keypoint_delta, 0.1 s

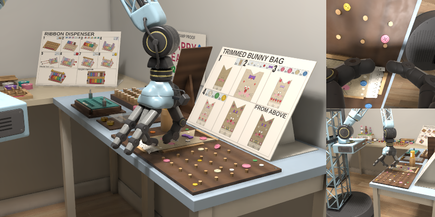R -8 386 1092, -1 100 -3, -78 -3 -62, 18, tips 0 -22 158, 30 124 157, 0 20 160, -30 125 157. Base. Camera 426, 0 26 97, 100 0 0

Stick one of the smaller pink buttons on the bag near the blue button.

R511511468507499495498501509t500500500i500499501m500500500r500500500 B500500500
